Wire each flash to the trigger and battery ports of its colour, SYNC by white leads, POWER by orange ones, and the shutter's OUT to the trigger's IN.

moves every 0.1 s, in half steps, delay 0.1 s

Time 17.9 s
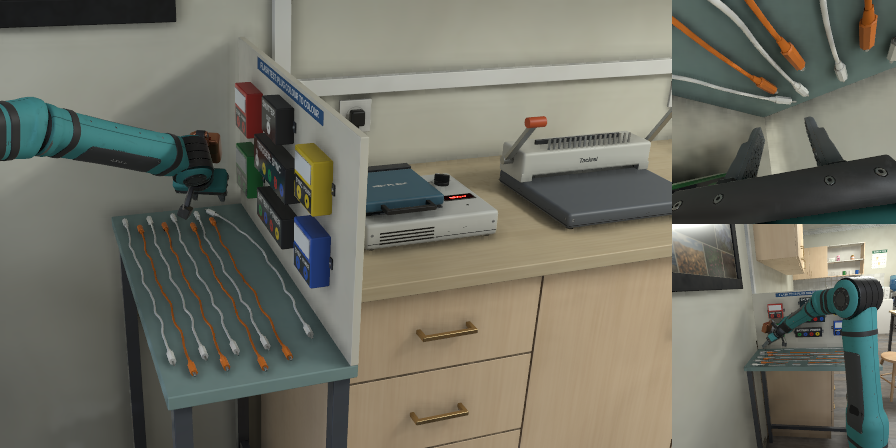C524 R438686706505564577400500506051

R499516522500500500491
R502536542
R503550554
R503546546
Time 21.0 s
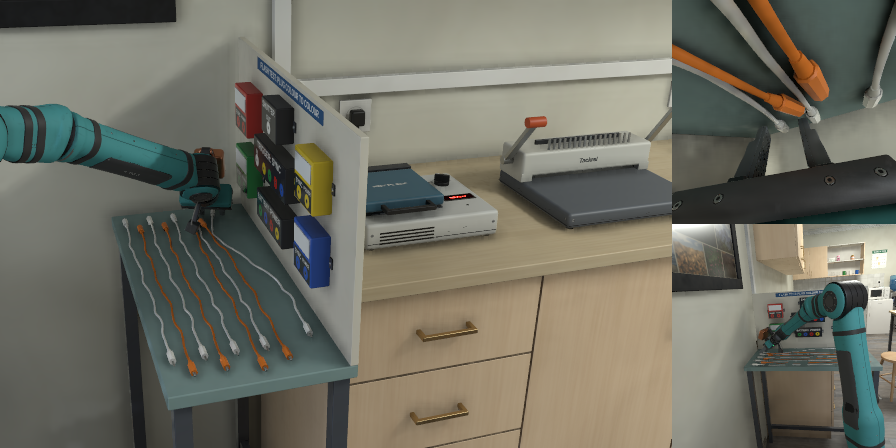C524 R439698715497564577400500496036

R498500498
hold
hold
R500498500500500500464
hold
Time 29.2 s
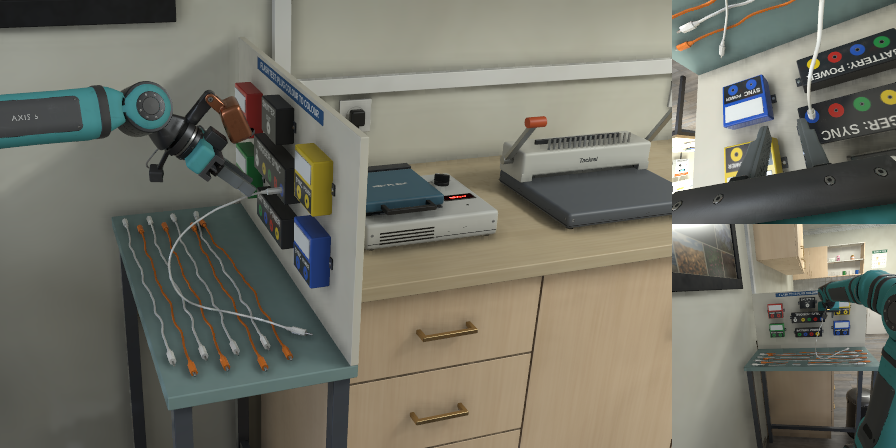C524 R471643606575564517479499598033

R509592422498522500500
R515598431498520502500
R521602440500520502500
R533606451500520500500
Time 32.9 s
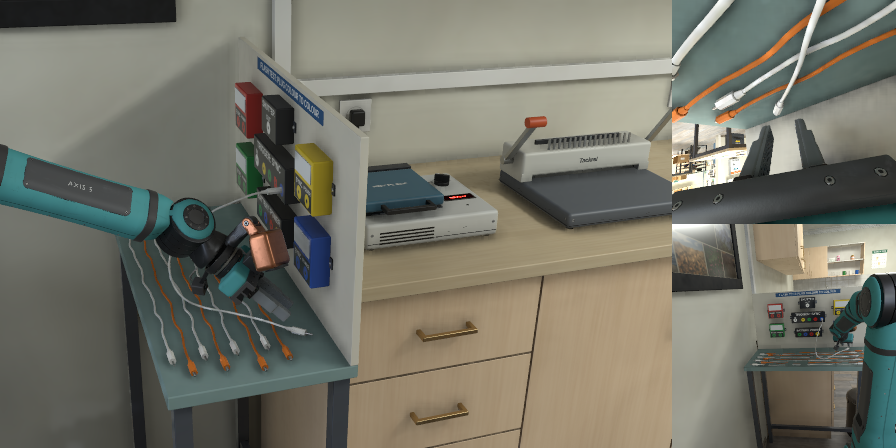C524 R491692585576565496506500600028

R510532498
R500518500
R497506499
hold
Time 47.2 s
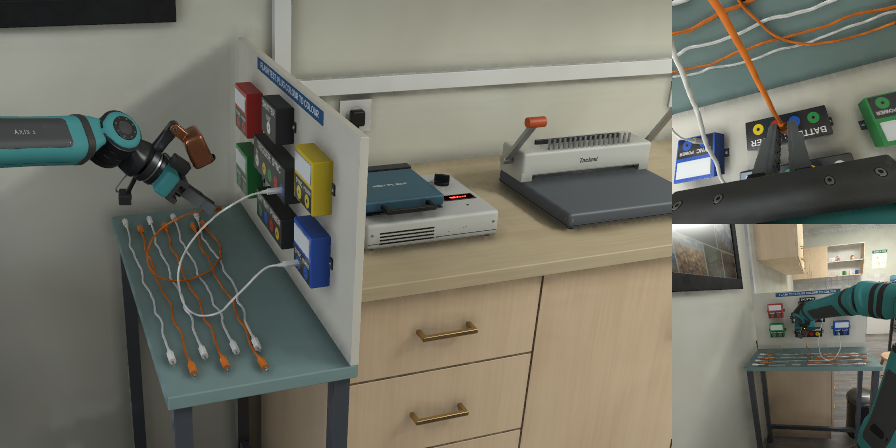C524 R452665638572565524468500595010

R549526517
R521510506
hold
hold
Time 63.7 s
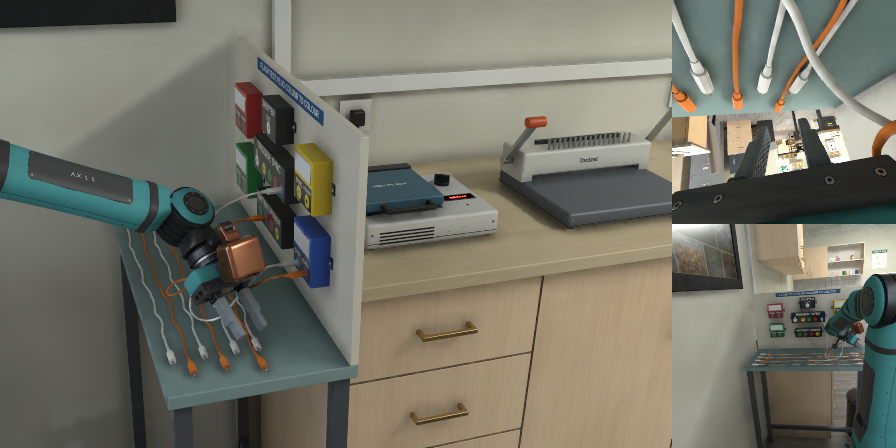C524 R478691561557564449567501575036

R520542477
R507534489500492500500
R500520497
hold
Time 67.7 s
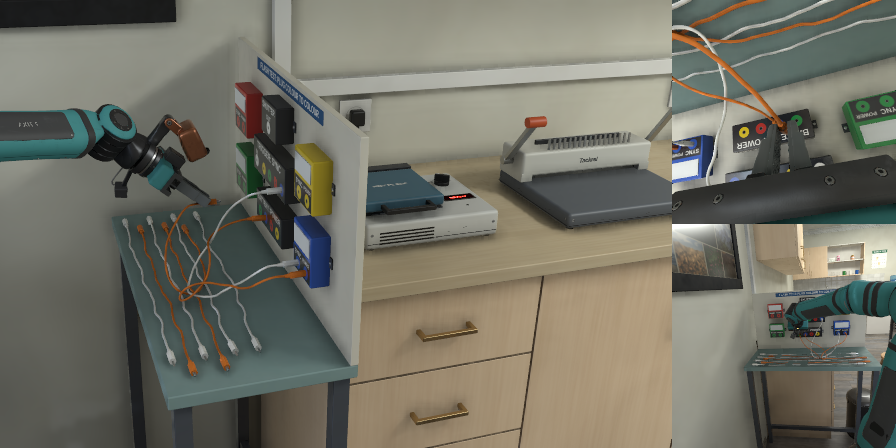C524 R450667649573565523469500595011

R550530520
R522512505
hold
hold
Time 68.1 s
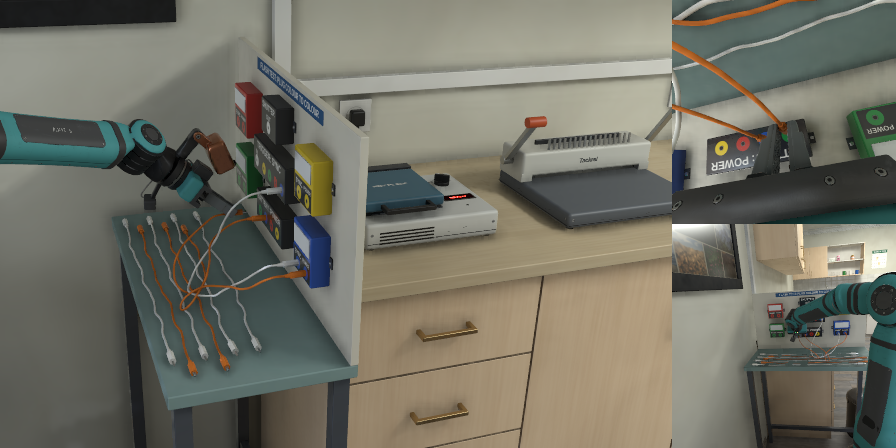C524 R458672653573564524468500595011

hold
hold
hold
hold
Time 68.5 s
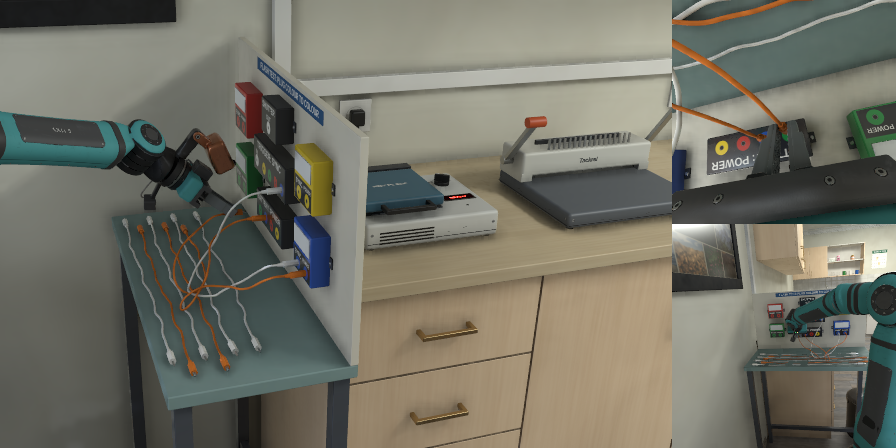C524 R458672653573564524468500595011

R501496498
hold
hold
hold
R517498506
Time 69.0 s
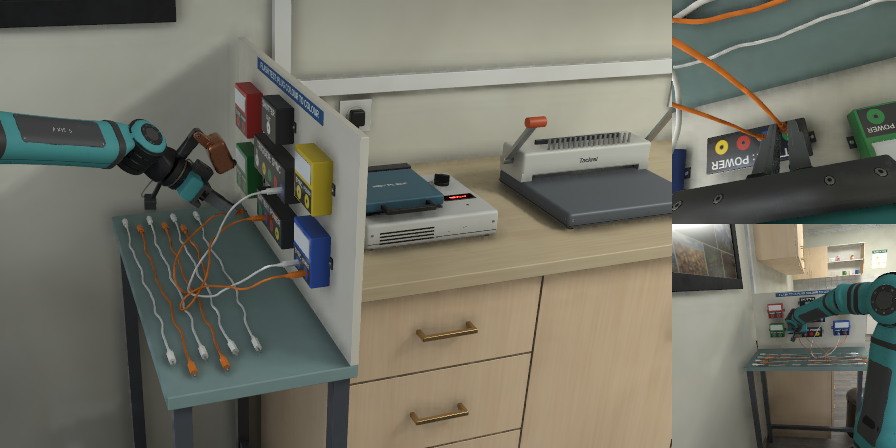C524 R458672653573564524468500595011

R536500512
R538500513
R525498508
R513494504
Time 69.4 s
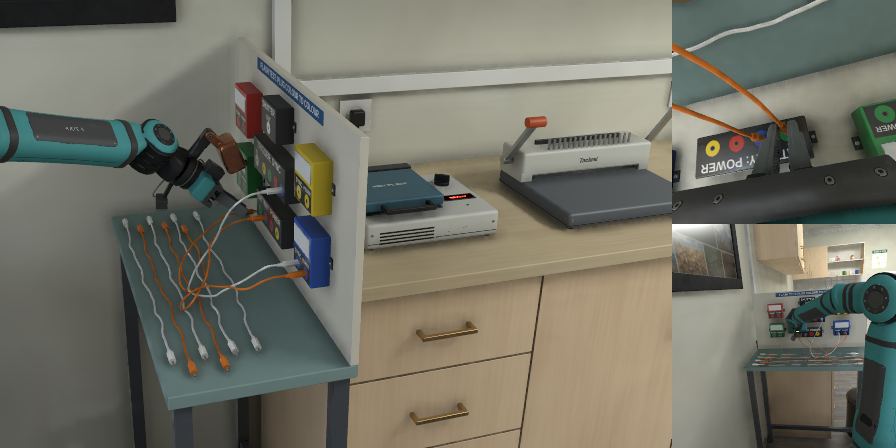C524 R464672655573564524469500595011

R511496504
R519498506
R525498508
R523498508
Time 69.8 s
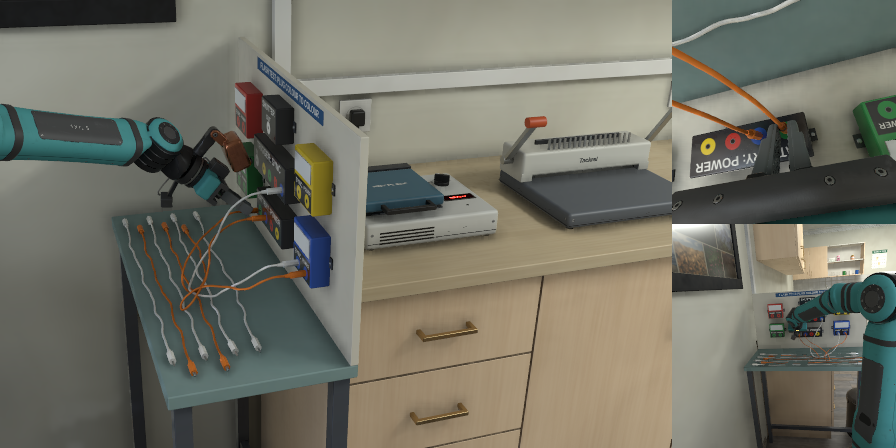C524 R467672656572565524469500595011

R515498505
R504498499
R495498496
hold
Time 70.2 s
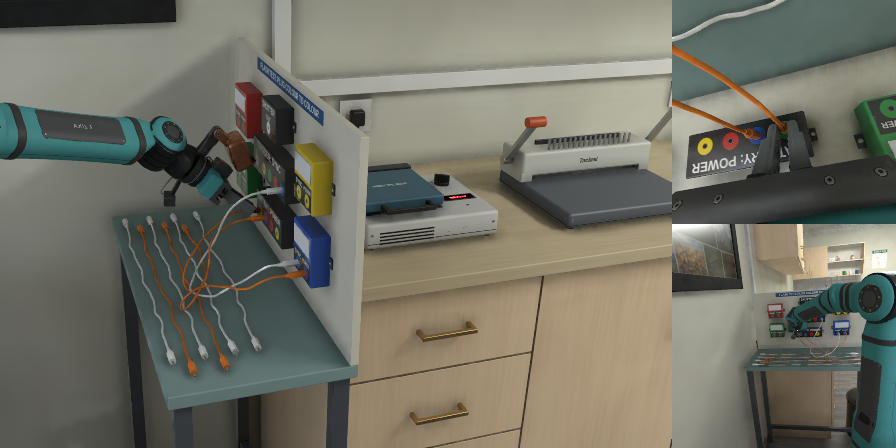C524 R467672656573564524469500595010

R495498496
hold
hold
R497498497499500502510
R499498497
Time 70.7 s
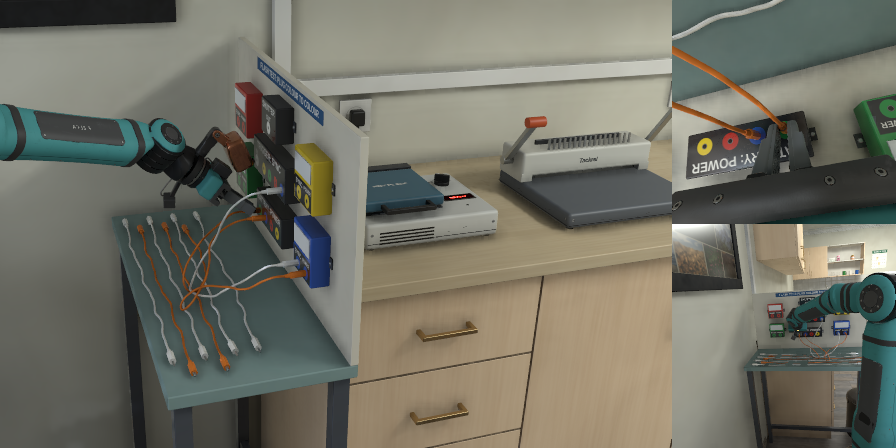C524 R467672656573564525468500595014

hold
R494492498
R473472491500498500500
R453448484500494500506
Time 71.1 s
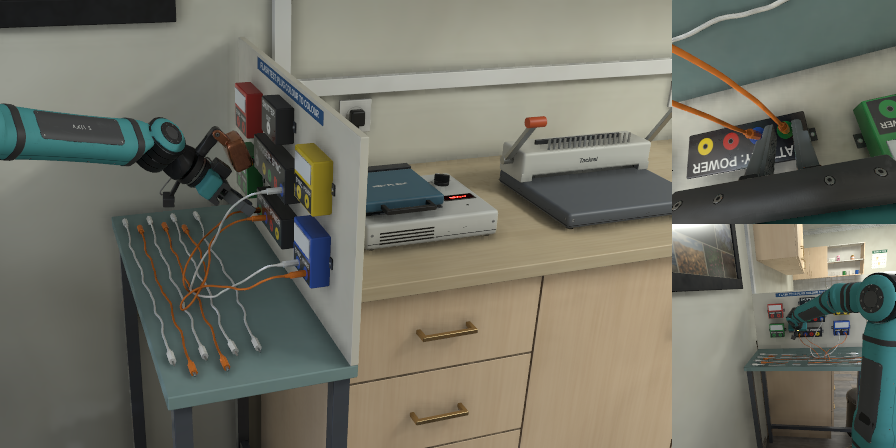C524 R467671656573564524468500595020

R441442486500482500500
R444452497500470500500
R453470512500462500500
R458482520502458501500
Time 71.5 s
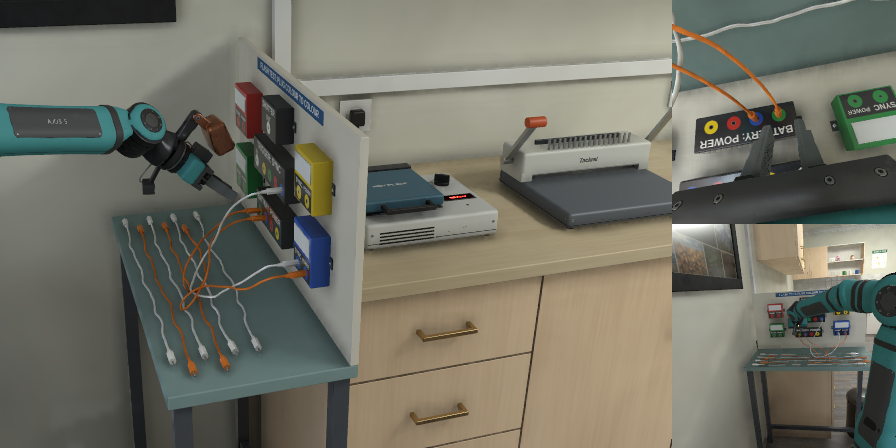C524 R455662655568564536453500588026

R460490528502458501500
R459496536500458500500
R460504545500458500500
R460512550500458500500
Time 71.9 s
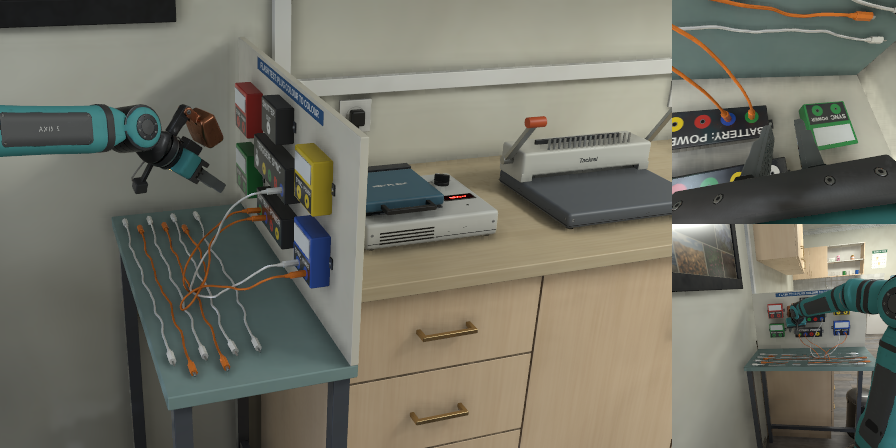C524 R448661661555565553431500572026

R461516554501458501500
R462520559501456501500
R463524563502456499500
R462530565502456499500
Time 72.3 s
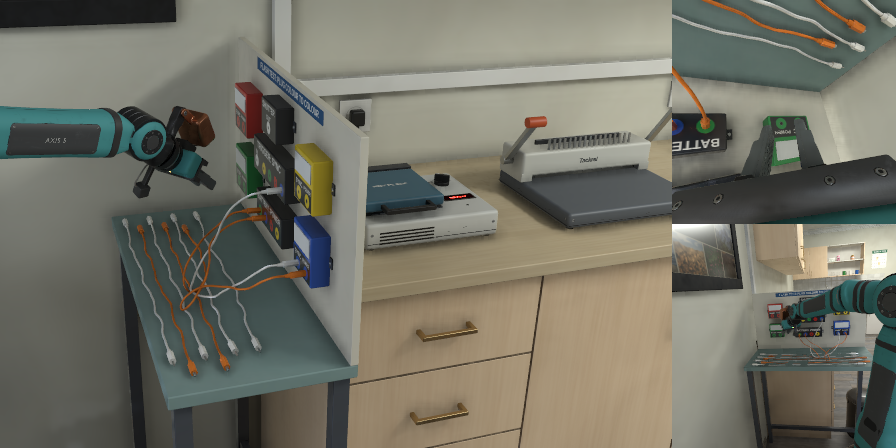C524 R441665673539564566414500550026

R464534565500458500500
R467536565501458502500
R472538563501458502500
R474538561501456502500
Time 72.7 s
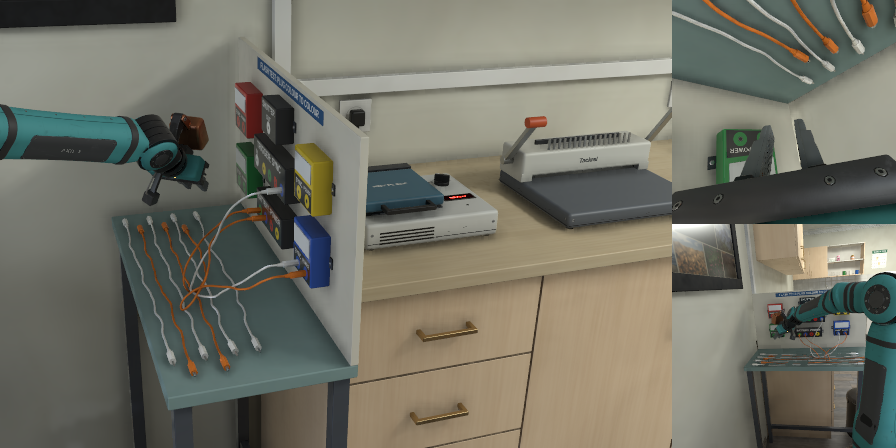C524 R435672685520564574403500525026

R477540556500456500500
R481540552500458500500
R488552552500464502500
R494558550500470502500
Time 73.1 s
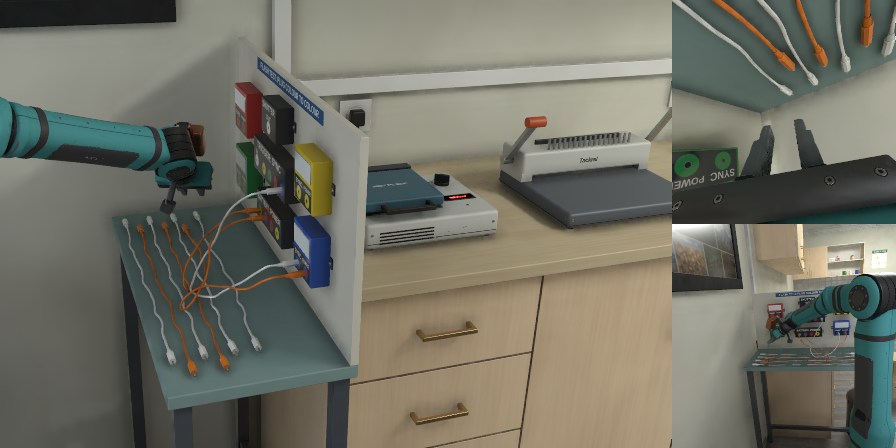C524 R432679694502564576400501502026

R498544534
R497518514502492500500
hold
hold
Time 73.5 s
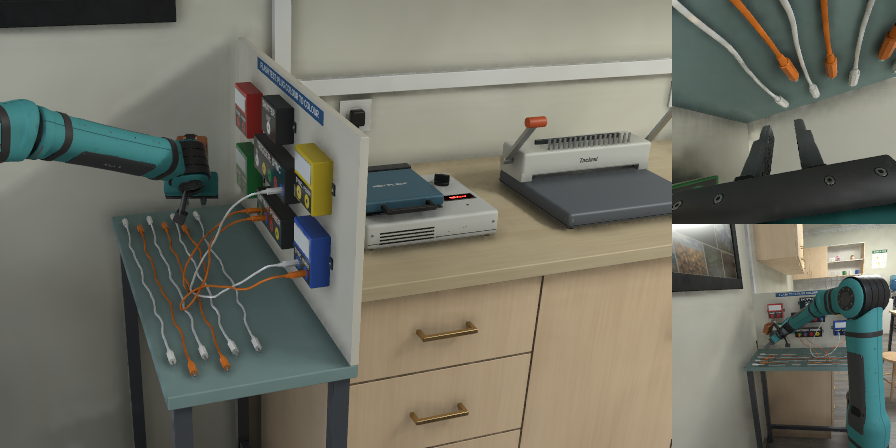C524 R431686700493564577400500491026

hold
R501506506500484500494
R503514514500468500500
R505524525500460500500
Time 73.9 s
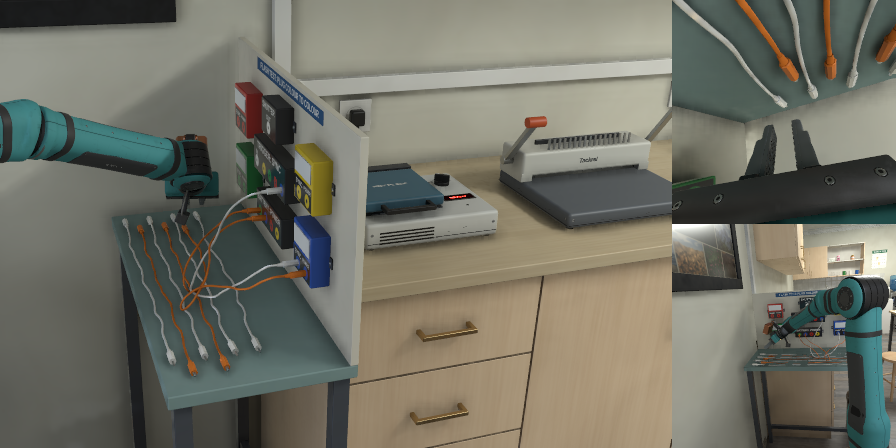C524 R431687701486564576402500482020

R501526529500460500500
R493534533500472500500
R489540534500486500500
R489540524
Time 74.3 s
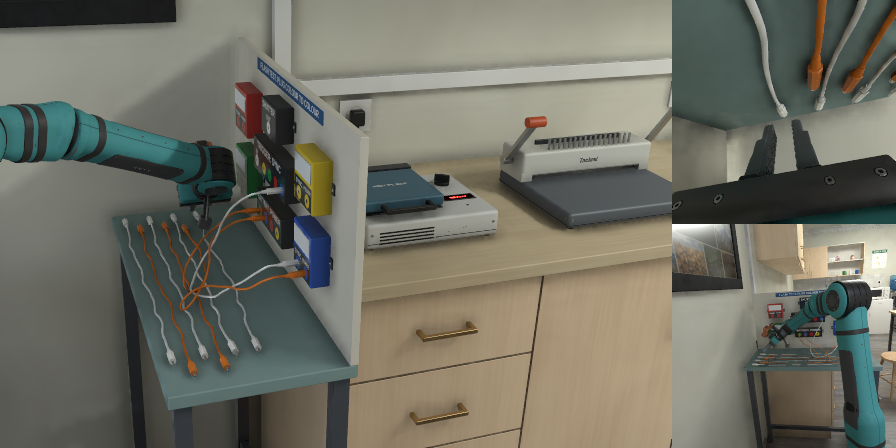C524 R431693707472564572407500464020

R492532510500498500500
R497520501
hold
hold
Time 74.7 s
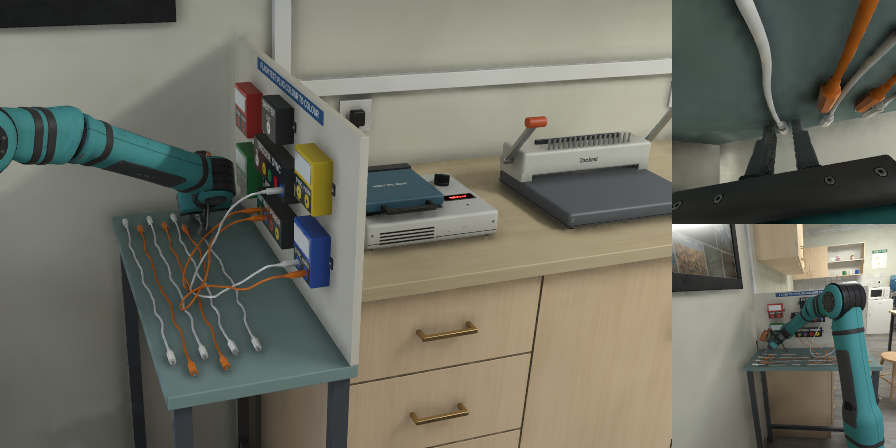C524 R430699709471564571407500462021

R499500497500500500479
hold
hold
hold
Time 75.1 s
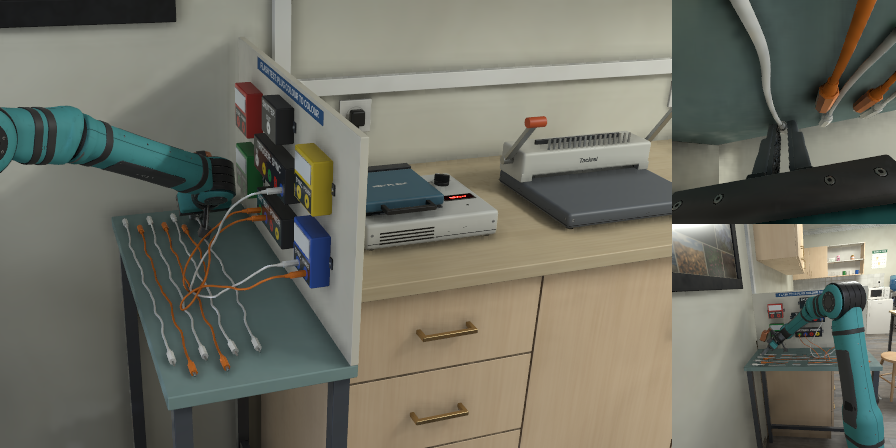C524 R430699709471564571407500462010

R503496499
R506474492
R508450480
R514432456
R520434441
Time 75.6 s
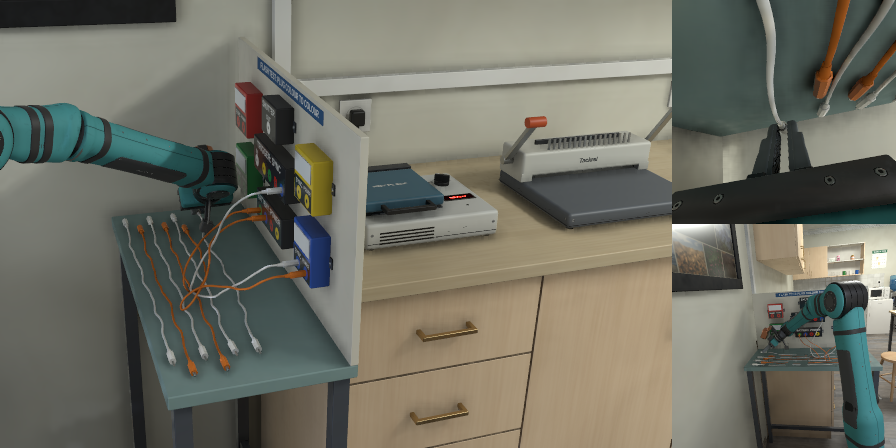C524 R432692705471564571407500462010

R517454453
hold
hold
hold
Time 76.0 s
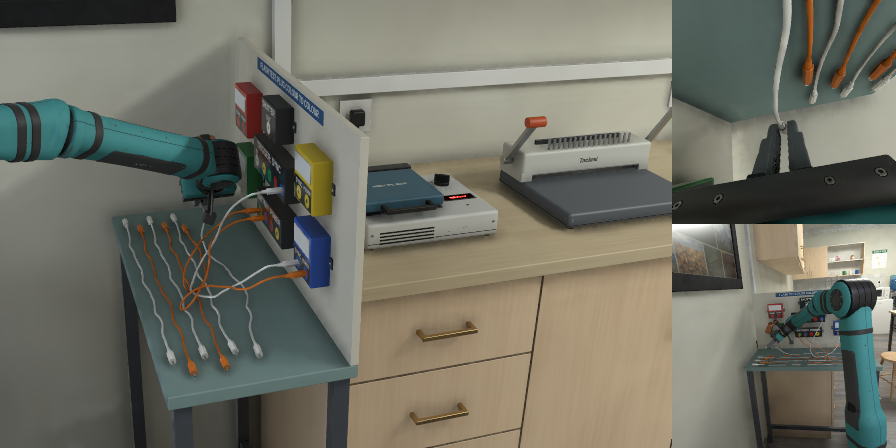C524 R434686700471564571407500462010

hold
R484464481500516500500
R470430462500532500500
R460406447501544498500
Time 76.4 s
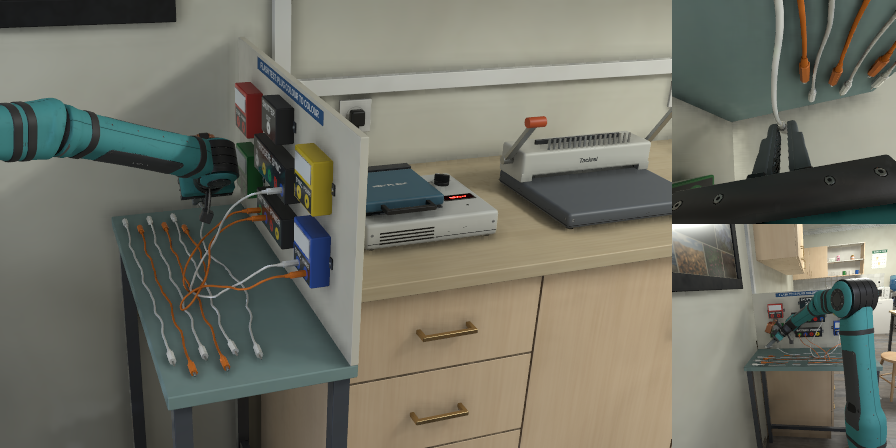C524 R432681697477564573404500471010

R465410443501546498500
R478416442500544500500
R487418437500544500500
R497422432500544500500
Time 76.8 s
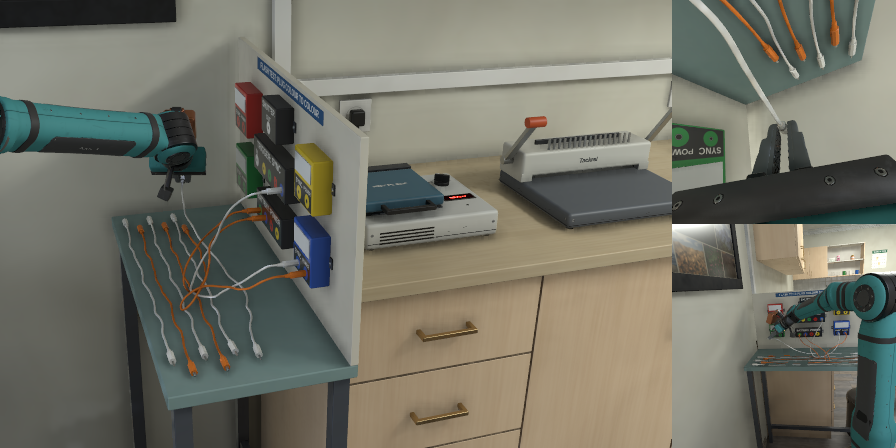C524 R427667687497564577400500496010

R504426428500544500500
R513432427500544500500
R520436426500544498500
R525442427500544498500
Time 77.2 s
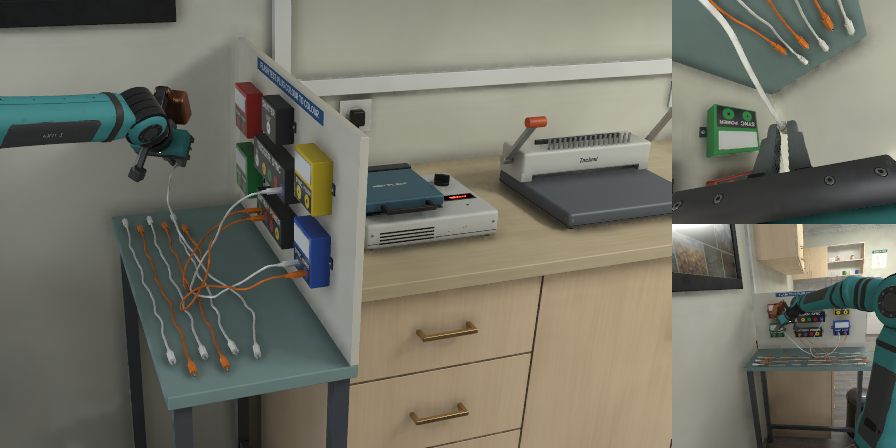C524 R428653674519564574403499525010

R530448426500546500500
R535456429500546500500
R539462431499546498500
R540468436499544498500
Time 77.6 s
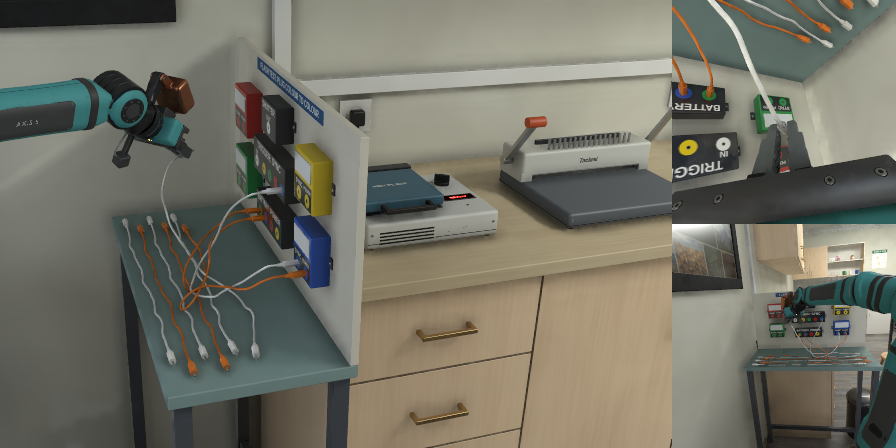C524 R435643659542564564416499555010

R541472439499544498500
R542480446498544501500
R541488453498546501500
R541496461499546499500
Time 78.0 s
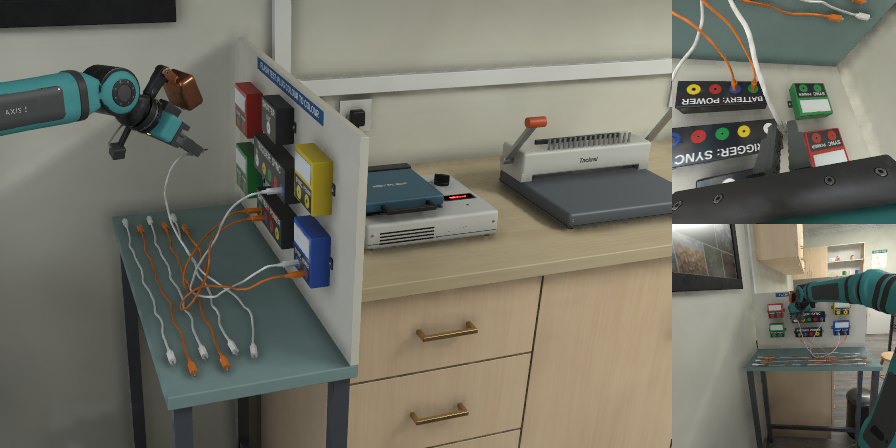C524 R443639649558564550435499576010

R538502467498546499500
R539512477498544499500
R547524485498542499500
R560536502498528499500
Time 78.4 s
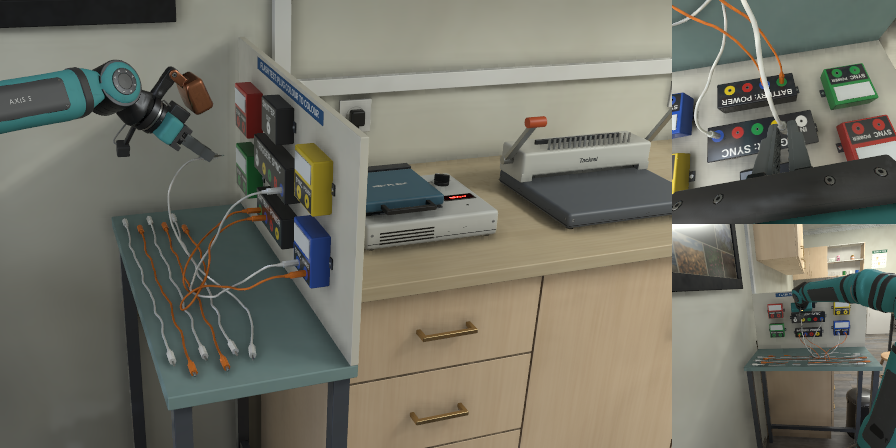C524 R451641644570564531460500591010

R568540515500514500500
R548528515
R521510506500502500500
R501498498
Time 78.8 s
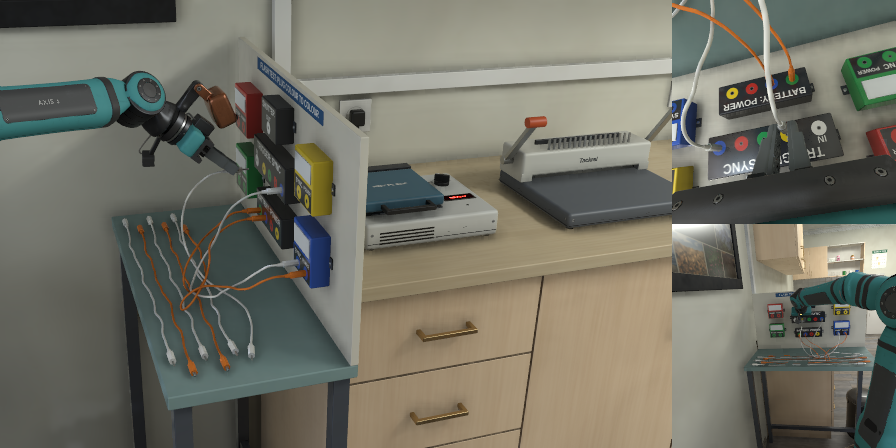C524 R461647646572564526466500594010

hold
hold
R519498505
R538500512
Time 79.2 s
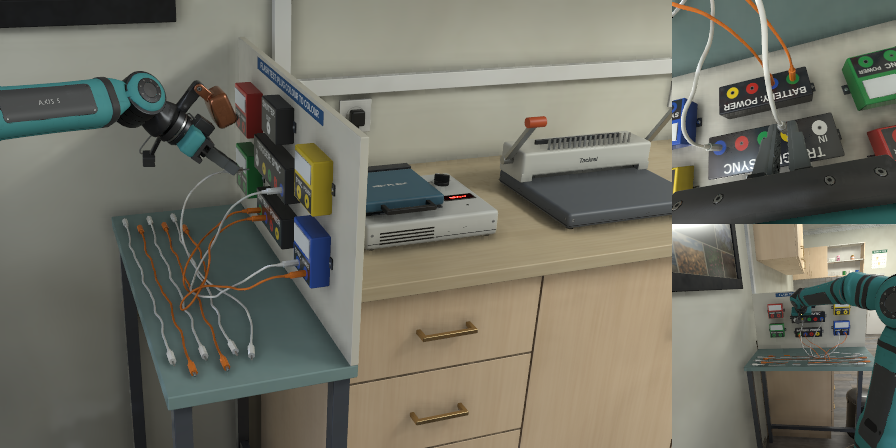C524 R461647646572564526466500594010

R540500513
R527500508
R514496503
R514496503
